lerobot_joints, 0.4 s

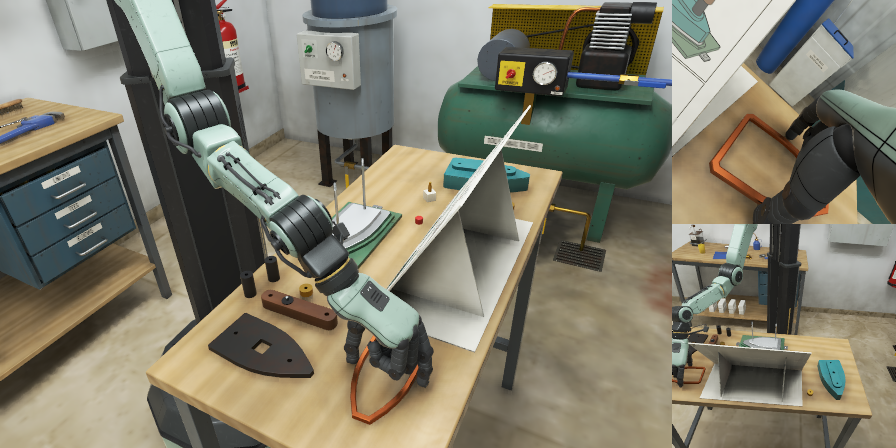R joints -33 27 59 17 -52 -36, 601 413 837, 6 -3 -100, 48 88 0, 66, tips 20 -2 149, 19 113 150, 8 52 90, -13 48 80. Torso joints 758. Base. Camera 1120 352 1433, -84 0 -54, 5 100 -7
{"j1.pos": -33.2, "j2.pos": 26.9, "j3.pos": 59.4, "j4.pos": 17.2, "j5.pos": -52.5, "j6.pos": -35.7, "grip.pos": 57, "thumb_x.pos": 19.5, "thumb_y.pos": -2.3, "thumb_z.pos": 148.7, "index_x.pos": 19.3, "index_y.pos": 112.8, "index_z.pos": 149.6, "middle_x.pos": 7.9, "middle_y.pos": 52.5, "middle_z.pos": 89.8, "ring_x.pos": -13.2, "ring_y.pos": 48.3, "ring_z.pos": 79.6, "t1.pos": 757.7, "forward.pos": 0.0, "left.pos": 0.0, "turn_left.pos": 0.0}

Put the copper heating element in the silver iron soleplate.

{"j1.pos": -33.2, "j2.pos": 26.9, "j3.pos": 59.2, "j4.pos": 17.2, "j5.pos": -52.4, "j6.pos": -35.7, "grip.pos": 40, "thumb_x.pos": 20.3, "thumb_y.pos": 6.7, "thumb_z.pos": 149.4, "index_x.pos": 20.0, "index_y.pos": 101.8, "index_z.pos": 150.2, "middle_x.pos": 7.9, "middle_y.pos": 52.5, "middle_z.pos": 87.8, "ring_x.pos": -13.2, "ring_y.pos": 48.3, "ring_z.pos": 77.6, "t1.pos": 757.6, "forward.pos": 0.0, "left.pos": 0.0, "turn_left.pos": 0.0}
